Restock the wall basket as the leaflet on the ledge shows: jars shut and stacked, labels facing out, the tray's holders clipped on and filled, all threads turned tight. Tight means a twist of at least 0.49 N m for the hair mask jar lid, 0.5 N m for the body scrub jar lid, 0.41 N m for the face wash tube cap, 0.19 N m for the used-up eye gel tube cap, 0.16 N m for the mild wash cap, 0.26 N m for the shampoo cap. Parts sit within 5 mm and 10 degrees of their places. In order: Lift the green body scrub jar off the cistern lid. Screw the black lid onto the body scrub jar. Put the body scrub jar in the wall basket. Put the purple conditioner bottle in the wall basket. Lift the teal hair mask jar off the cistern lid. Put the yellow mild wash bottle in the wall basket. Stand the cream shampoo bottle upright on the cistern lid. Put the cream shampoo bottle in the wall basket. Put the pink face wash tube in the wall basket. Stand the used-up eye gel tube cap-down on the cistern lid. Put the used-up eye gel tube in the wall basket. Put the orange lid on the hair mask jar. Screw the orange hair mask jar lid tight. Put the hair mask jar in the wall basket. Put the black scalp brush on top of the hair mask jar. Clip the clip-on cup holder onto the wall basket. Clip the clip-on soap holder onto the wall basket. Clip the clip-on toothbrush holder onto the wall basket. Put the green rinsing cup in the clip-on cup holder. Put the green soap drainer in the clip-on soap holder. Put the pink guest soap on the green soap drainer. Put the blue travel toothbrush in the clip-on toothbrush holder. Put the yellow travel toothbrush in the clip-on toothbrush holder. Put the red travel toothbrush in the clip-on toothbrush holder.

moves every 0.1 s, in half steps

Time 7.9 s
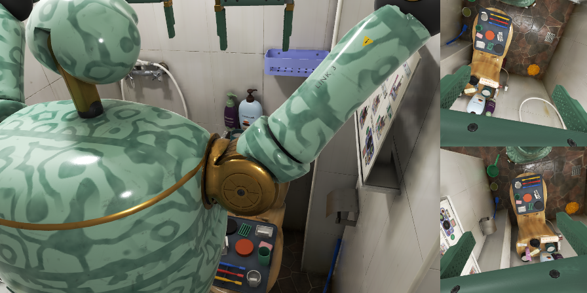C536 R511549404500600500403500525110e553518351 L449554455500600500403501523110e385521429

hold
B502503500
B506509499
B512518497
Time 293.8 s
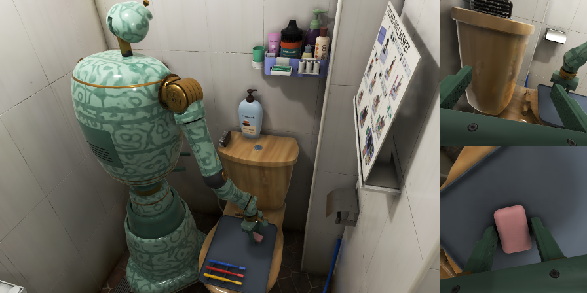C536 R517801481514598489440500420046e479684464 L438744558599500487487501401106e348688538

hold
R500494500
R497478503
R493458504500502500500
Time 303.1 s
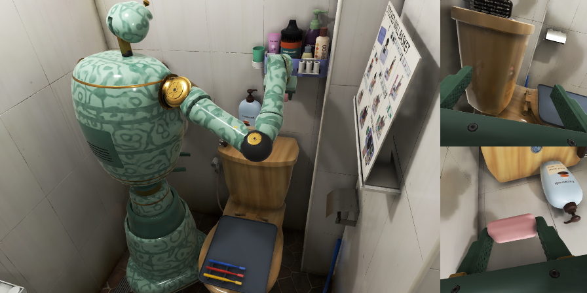C536 R547637523516581556404499529057e514628431 L438744558599500487487501401106e348688537

R504390545501498498500
R504396551502498499500
R505412562502500499500
R506432566502502499500
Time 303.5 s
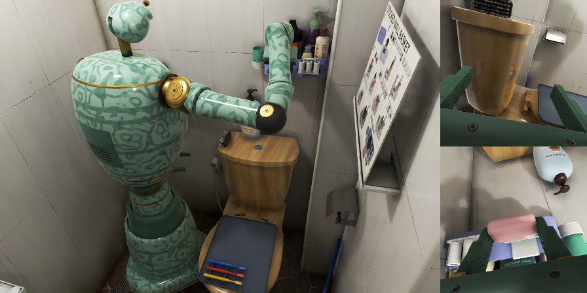C536 R548619533516581556404500528057e525612442 L438744558599500487487501401106e348688537

R505460556502502499500
R504480537502502499500
R501494517
hold
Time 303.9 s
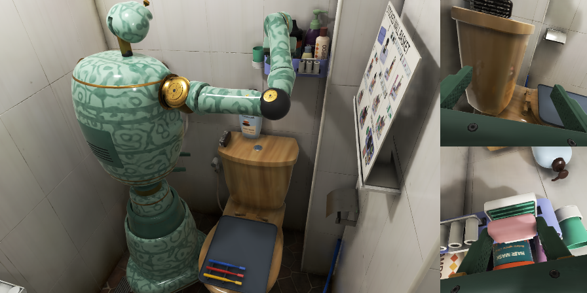C536 R549613542517580557404500529057e528605449 L438744558599500487487501401106e348688537

hold
hold
R505502518502500499500
R511508534502502499500
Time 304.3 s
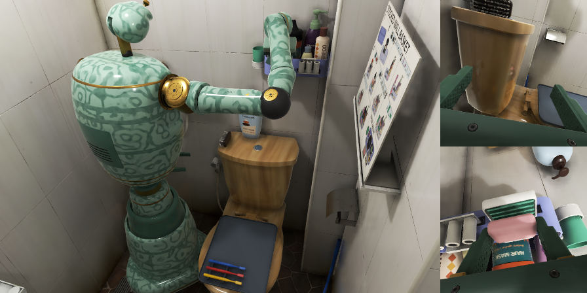C536 R549614544518580558404500529057e529604449 L438744558599500487487501401106e348688537

R510520532502502499500
R507526521
R502526507
R500522500
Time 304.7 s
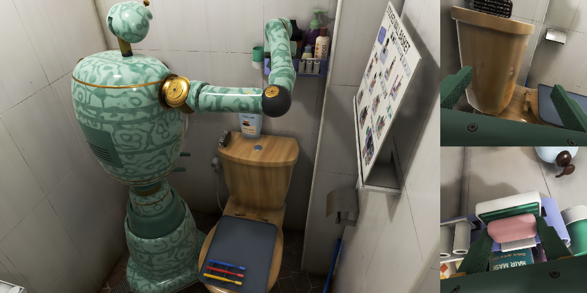C536 R551619548518579558405500530057e529604451 L438744558599500487487501401106e348688537

R498512499
R500504500
hold
hold
R500500500500500500500
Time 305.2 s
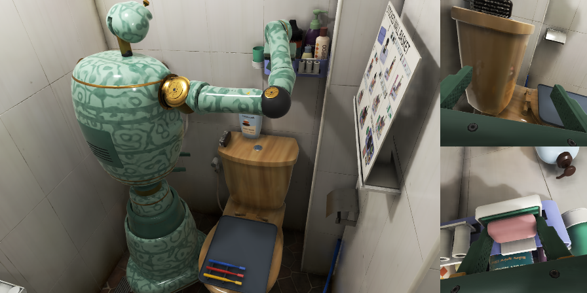C536 R551620548519579558405501530057e529604450 L438744558599500487487501401106e348688537

hold
hold
hold
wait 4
R500500500500500500510
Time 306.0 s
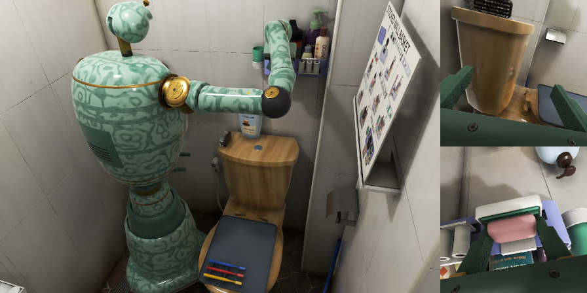C536 R551620548519579558405501530057e529604450 L438744558599500487487501401106e348688537

R500500500500500500509
hold
hold
R499494498
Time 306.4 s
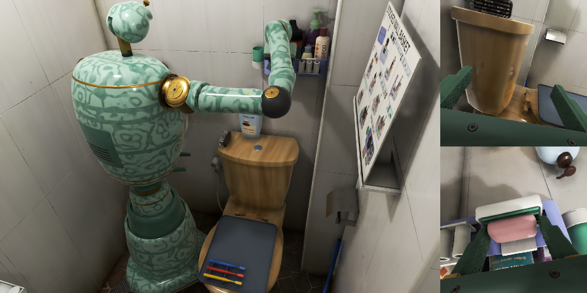C536 R551620548519579558405501530066e529604450 L438744558599500487487501401106e348688537

R495484488
R491470474
R486454461499498502500
R483456451499494504500
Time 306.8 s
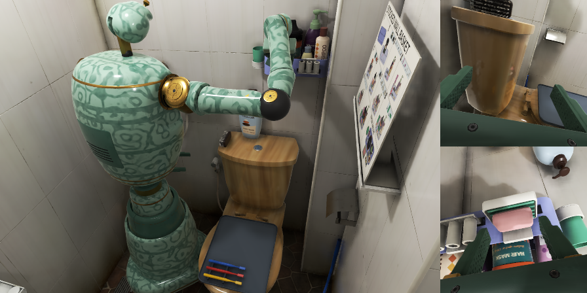C536 R549613542518579559404500529066e528605448 L438744558599500487487501401106e348688537

R473506442492482506500
R468562439486470506500
R468598445482468503500
R471612456483472501466
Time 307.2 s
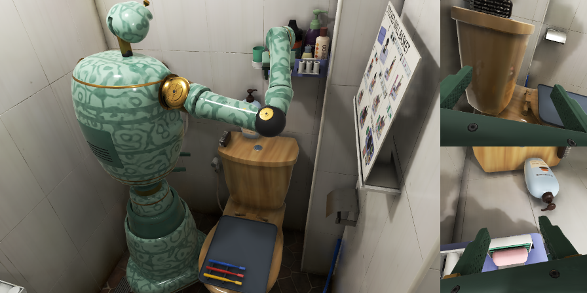C536 R543624531506584554401499512066e524614441 L438744558599500487487501401106e348688537

R471616464481474501500
R470614466482474499500e473534469
R470614466482474499500e473532471
R470614466482476499500e476532481
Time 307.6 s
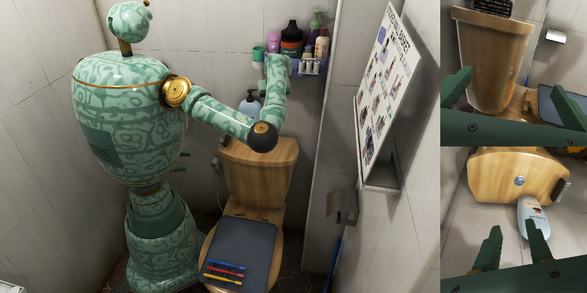C536 R537649523497590543400500493032e519623435 L438744558599500487487501401106e348688537

R470612468482476499500e477528479
R468614466482476499500e478522481
R466612465482474497500
R464610465482474497500
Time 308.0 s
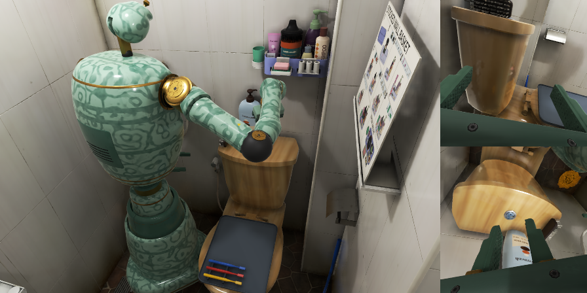C536 R529676516490596528404499472032e514629432 L438744558599500487487501401106e348688537

R462610464482474499500
R463608462482474499500
R462608460480472498500
R460606459479470500500
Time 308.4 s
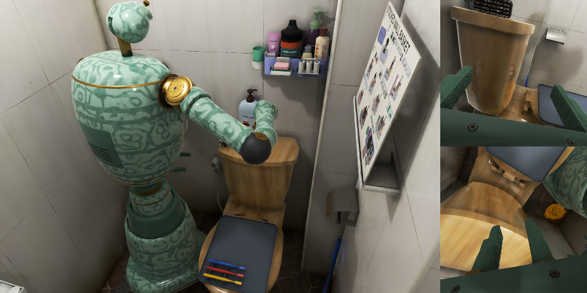C536 R520700507487598512412493453032e513630431 L438744558599500487487501401106e348688537

R458604457481470501500
R457602454481470501500e525498528
R456600450481472501500e513524527
R457598448480472503500e487560511
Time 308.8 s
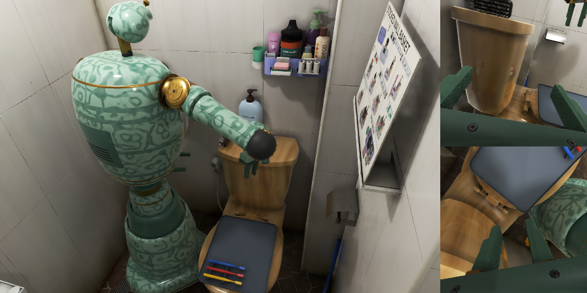C536 R511722497485599494424485437032e518631437 L438744558599500487487501401106e348688537

R451598446480470505500e463586500
R450596444482470505500e454584499
R448594441482472505500e452574501
R451592440482472505500e451566503
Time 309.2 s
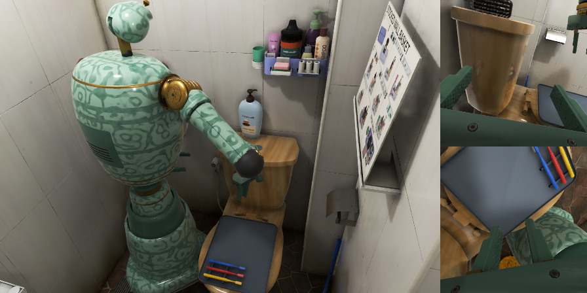C536 R502740487484596479438474426032e509649437 L438744558599500487487501401106e348688537

R451592438484472506500e451562505
R452590436486474506500
R454588435486476506500
R455586433486478506500
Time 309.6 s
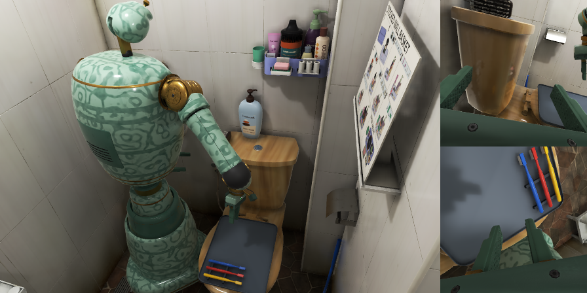C536 R490762472484592464458460418032e499661439 L438744558599500487487501401106e348688537

R455586433488480507500
R457584433488480507500
R461578439490484505500
R467568447493488504500
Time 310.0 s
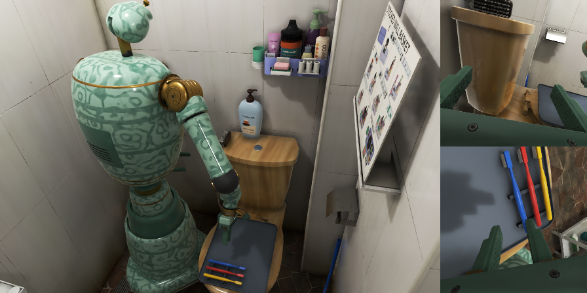C536 R481780458485587454471451417032e489670443 L438744558599500487487501401106e348688537

R478548462495490503500
R488528478498494501500
R495512490
hold
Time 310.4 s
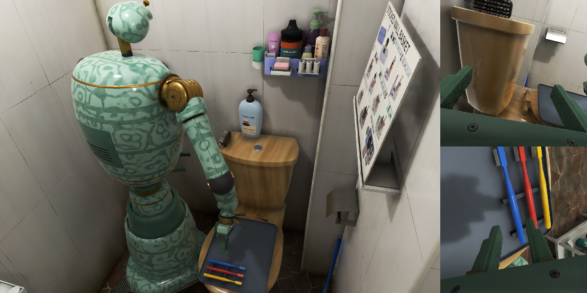C536 R479786454485586452475450417032e485674446 L438744558599500487487501401106e348688537

hold
hold
R498510493
R494522486
R492528479
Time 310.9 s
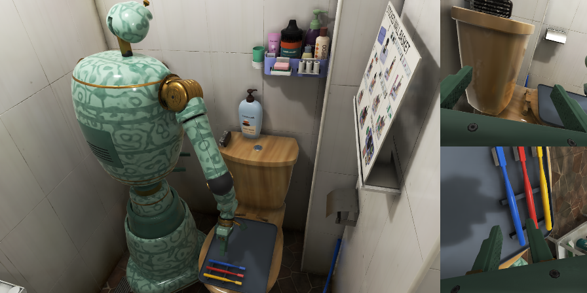C536 R478788452485586452475450417032e484675447 L438744558599500487487501401106e348688537

R490532476
R492532479
R495530482
R496524484500500500500
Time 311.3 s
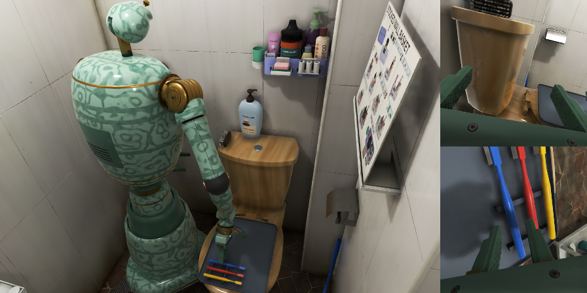C536 R477795448485586452475450417032e481679451 L438744558599500487487501401106e348688537

R497518489
R499510496
hold
hold
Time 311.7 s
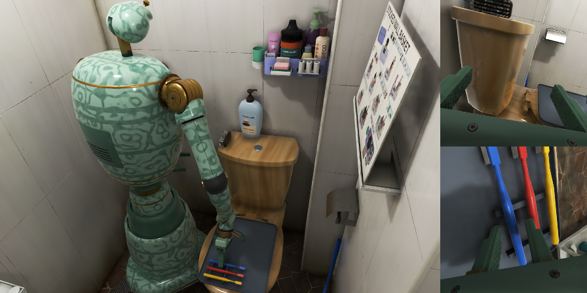C536 R476798447485586452475450417032e480680454 L438744558599500487487501401106e348688537

R501500498500500500468
hold
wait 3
R500498500
hold
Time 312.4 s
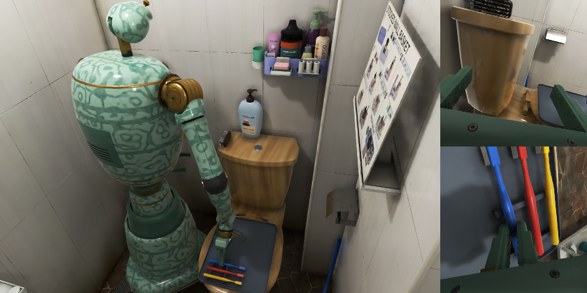C536 R476798446485586452475450417010e480680454 L438744558599500487487501401106e348688537

hold
hold
R500482500 L503502497513504498460
R499460504499500502500 L507504496528508496460
R495436524504506507500 L510506495539510495460
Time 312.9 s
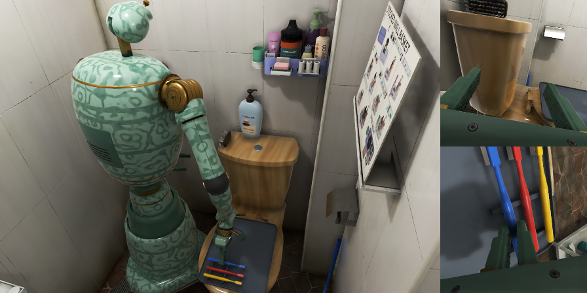C536 R476794447485586452475450417010e481678449 L438744558599499484484511402070e350688538

R491420547507512512500 L511508491546514492475
R487418573507514512500 L513508489551516490500
R485430594505512512500 L513510491553516488500
R484440606505510510500 L513510491556516485500
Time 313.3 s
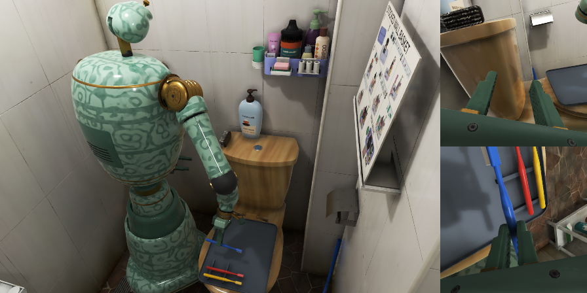C536 R474779458476587457472452417010e489670442 L441746556597500475478542412045e355689542

R484446608e507510521 L513510489554516484500
R485448610506500502500e500518527 L513510491551516483500
R484448612506496500500 L513510491546516484500
R484448612506494495500 L510508493539512486500
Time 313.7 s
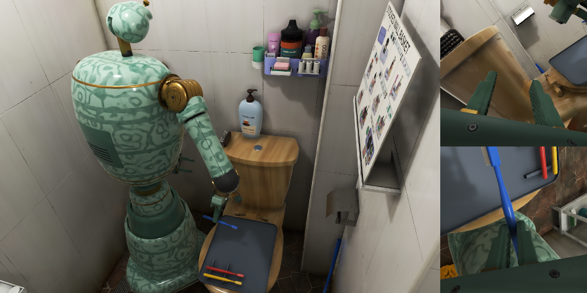C536 R471766484473588462472455415010e490673447 L444748554593499462477578442045e361690547

R483450610507492491500 L508506494531510488500
R483452610507490490500 L503502497517506492500
R484452612508488488500 L500500500507502498500
R486456615508488486500
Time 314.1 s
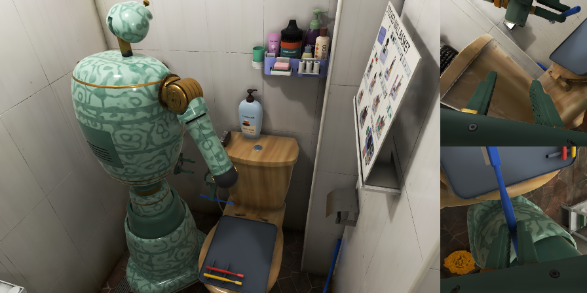C536 R468756507483592465475462411010e489679459 L445749553591500458480587455045e364690550

R484462614509490484500e473534580
R481470615509498484500e465532586
R481478617510508488500e466526590
R479490610510522495500
